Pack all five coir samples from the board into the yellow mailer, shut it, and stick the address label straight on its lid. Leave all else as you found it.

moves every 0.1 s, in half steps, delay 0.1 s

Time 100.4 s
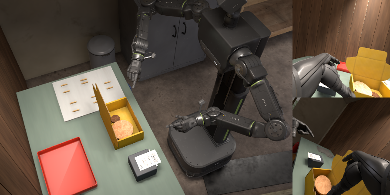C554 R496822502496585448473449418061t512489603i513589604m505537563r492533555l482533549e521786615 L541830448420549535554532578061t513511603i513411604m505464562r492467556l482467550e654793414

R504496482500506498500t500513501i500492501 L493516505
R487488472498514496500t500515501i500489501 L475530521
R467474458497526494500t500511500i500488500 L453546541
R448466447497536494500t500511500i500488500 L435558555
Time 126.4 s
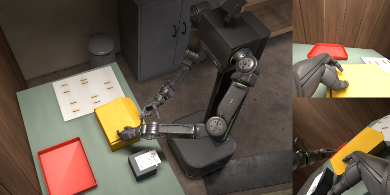C554 R515862473497512401400505503060t512489603i513588604m506537562r492534556l482533550e586847574 L478855451458565563583500556016t510481605i513442605m506463562r491466555l482467550e594812430

R502504502
Ri500502499
hold
Ri499503499
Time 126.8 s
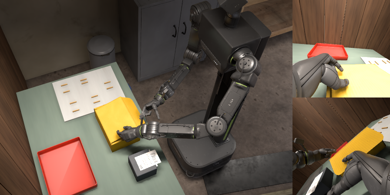C554 R514862474497512401400505503060t512489603i513587605m506537562r492534556l482533550e586847575 L478855451458565563583500556014t512480605i513442605m506463562r491466555l482467550e594812431

hold
hold
hold
Ri500502499
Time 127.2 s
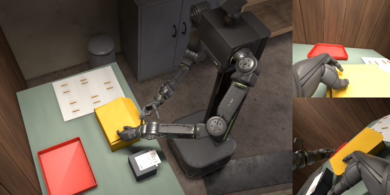C554 R514862474497512401400505503061t512489603i513589604m506537562r492534556l482533550e586847575 L478855451458565563583500556014t513480605i513442605m506463562r491466555l482467550e594812431

hold
R506502499 L510500503 B501502495
R512502502i500502499 L514500504 B503502495
R516502502i500502499 L519500506e478496513 B506502495
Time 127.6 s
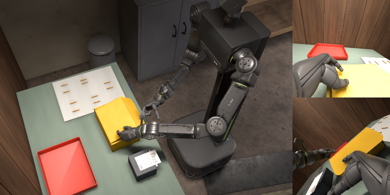C554 R514862474497512401400505503060t512489603i513587604m506537562r492534556l482533550e586847575 L478855451458566563583500556014t513480605i513442605m506463562r491466555l482467550e594812430

R520504505 L521500507 B508502495
R524504505 L525500509 B509502495
R528504506i500505498 L531502510 B509502495
R533502508 L535500513 B510502494
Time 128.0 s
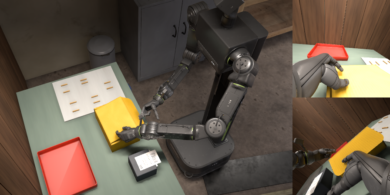C554 R513862473498512401400505503059t512489603i513585605m506537562r492534556l482533550e585847574 L477855450457566562582500557014t513480605i513442605m506463562r491466555l482467550e594812427

R537502511i500506498 L539500513 B511503492
R539502513i499506498 L538500515500498500500 B512505489
R538504513 L540502518 B514507487
R540502514 L540502518 B516508485
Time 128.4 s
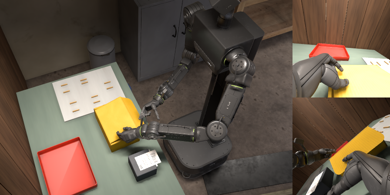C554 R514862473499512401400505501061t512489603i513590603m506537562r492534556l482533550e584847576 L478855450456566561581500559014t513480605i513442605m506463562r491466555l482467550e595815426

R542504516i500502499 L542502518 B517510482
R544504517 L542502519 B518512480
R544504517 L543500521 B518514477
R546502518i500502499 L543500519 B519516475
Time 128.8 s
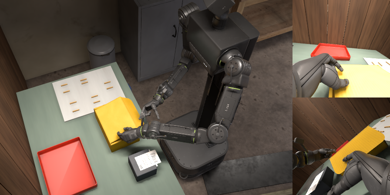C554 R514862473501512401400505499061t512489603i513589604m506537562r492534556l482533550e582846577 L479855450455566560580500560014t513479605i513442605m506463562r491466555l482467550e595817424

R543502519i500502499 L543502519 B519517473
R541502519i500502499 L541502519 B519519471
R542502517 L541502519 B518520469
R542502516 L542502518 B517521467
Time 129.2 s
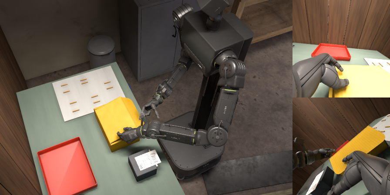C554 R514862474502512401400505498060t512489603i513587605m506537562r492534556l482533550e581844577 L478855449454566560579500561014t513479605i513442605m506463562r491466555l482467550e595820422

R540502515 L540502517 B515523466
R536502515i499505498 L538500517 B513524464
R534502512 L534500514 B512525462
R530502512 L532500512 B511526461
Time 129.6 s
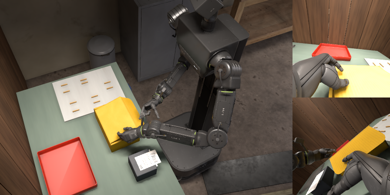C554 R514862474503512401400505497061t512489603i513589604m506537562r492534556l482533550e581842578 L479855450454566559579500562014t513479605i513442605m506463562r491466555l482467550e595821421

R527504509 L526500511 B510527461
R523504506 L523502506 B508528460
R520504504i500502499 L519502506 B507528459
R516502503 L516502503 B505529458
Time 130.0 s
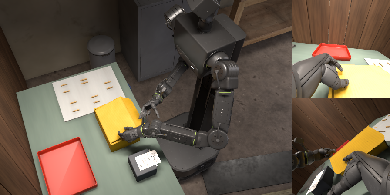C554 R514862475504512401400505497062t512489603i513590603m506537562r492534556l482533550e581841577 L480855450453566559578500562014t513479605i513442605m506463562r491466555l482467550e596822421

R512502502i501500500
Ri500499500
hold
hold
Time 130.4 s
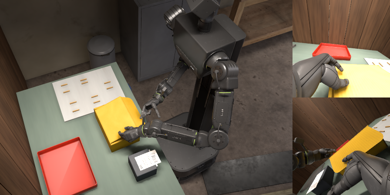C554 R515862475504512401400505497060t512489603i513586605m506537562r492534556l482533550e582841578 L480855451453566559578500562014t513479605i513442605m506463562r491466555l482467550e596822421

Ri500503499 L504502499
hold
Ri500504498
Ri500504498
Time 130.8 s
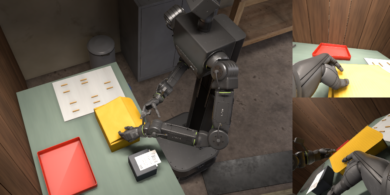C554 R515862475504512401400505497060t512489603i513586605m506537562r492534556l482533550e582841578 L480855451453566559578500562014t513479605i513442605m506463562r491466555l482467550e597822421

Ri500505498
Ri500503499
Ri499504499
hold
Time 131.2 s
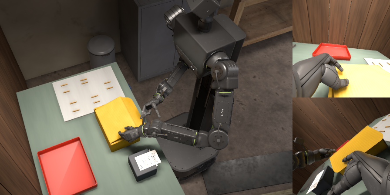C554 R515862475504512401400505497060t512489603i513588604m506537562r492534556l482533550e582841578 L480855451453566559578500562014t513479605i513442605m506463562r491466555l482467550e596822421

hold
Ri500503499
R502502500 L504500501 B500500500
hold
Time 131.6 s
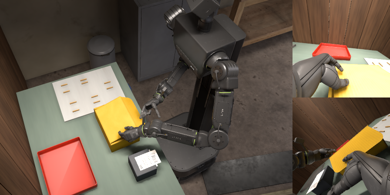C554 R515862475504512401400505496062t512489603i513590603m506537562r492534556l482533550e581841579 L480855451453565559578500562013t513478605i513442605m506463562r491466555l482467550e596822422

hold
Ri500499500
Ri500498501
Lt498501500e486484489
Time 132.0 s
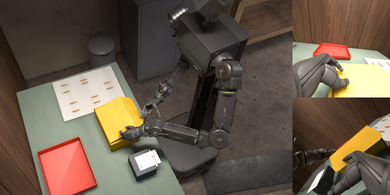C554 R515862475504512401400505496061t512489603i513589604m506537562r492534556l482533550e579842578 L480856450454566559578499562014t514479605i513442605m506463562r491466555l482467550e594822421

R510498500 Le477464473
L512496502e467444461
Le460436457
Le457432461
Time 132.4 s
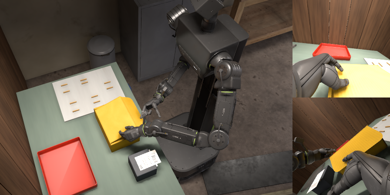C554 R516862475504512401400505496061t512489603i513589604m506537562r492534556l482533550e579841578 L481855451453566559578500562014t512479605i513442605m506463562r491466555l482467550e592815416

Le456432465
Lt500502500i500498500e455434471
L501500496503502494500t500509499i500492500
L493500495505502487500t499516499i500487500
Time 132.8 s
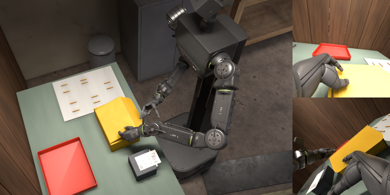C554 R515862475504512401400505496061t512489603i513588604m506537562r492534556l482533550e579842578 L480855451453566559578499562018t513481604i513439605m506463562r491466555l482467550e587805411

L484500489509502475500t499523499i500484500
L476498487510502467500t499524498i500484500
L472498484511502463500t499520498e404406502
L471496484512502462500t499506500e398394511
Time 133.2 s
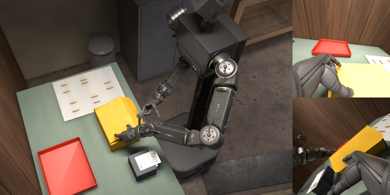C554 R515862475504512401400505496061t512489603i513588604m506537562r492534556l482533550e579842578 L477855449464568564578484561054t513508603i512420606m506463562r491466555l482467550e577794409

L473496482514502460500t500496501
L473494481512500460500t500493502e393396536
L468492475512498462500e406428543
Ri499501499 L464492475511498463500e424472544
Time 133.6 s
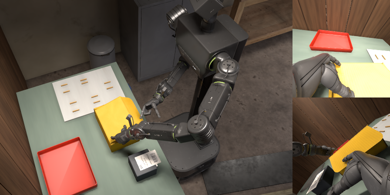C554 R515862475504512401400505496061t512489603i513588604m506537562r492534556l482533550e579842578 L472855446480570569573464558051t512504605i513419605m506463562r491466555l482467550e563778412

L465492481513500464500e441512543
R502498498i499502499 L468494486516502462500
R501486494509500498500i500503499 L472496488516502462500
R498470489517498495500 L474498489516502462500
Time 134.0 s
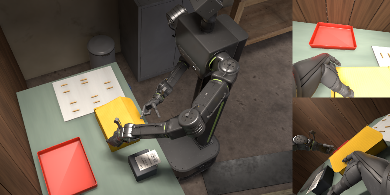C554 R515861475504513401400505497060t512489603i512587604m506537562r492534556l482533550e579842579 L467854443494567574563446555050t512504605i513419605m506463562r491466555l482467550e555780417

R496456489524496492500i500502499 L474502489516502462500
R494446489528496491500i500501500 L478506490513502464500
R494442489524496492500 L487514493512502470500
R492440488517496495500e396510512 L500522500510502478500
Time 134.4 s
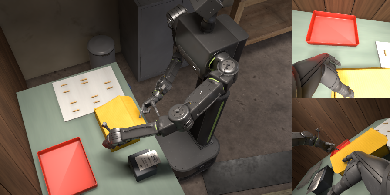C554 R513854473506525403401510496061t512489603i513588604m506537562r492534556l482533550e563845585 L462855441507561579552430550050t512504605i513419605m506463562r491466555l482467550e544787429

R492440488511496498500 L511528504
R490440490 L517524505
R491456492
R495474493
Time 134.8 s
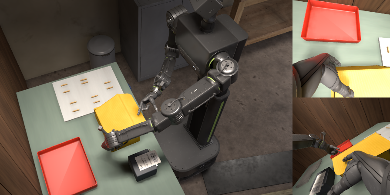C554 R511845472508529405401511495061t512489603i513589604m506537562r492534556l482533550e553846584 L463859441511558581548426547050t512504605i513419605m506463562r491466555l482467550e540791437

R501490496500500500500
R502496498
hold
hold
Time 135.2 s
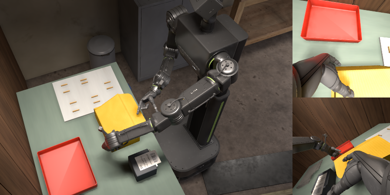C554 R511843471508530405401511495061t512489603i513589604m506537562r492534556l482533550e552846584 L463859441511558580548426547050t512504605i513419605m506463562r491466555l482467550e540792438

hold
hold
R505500497
R503500494
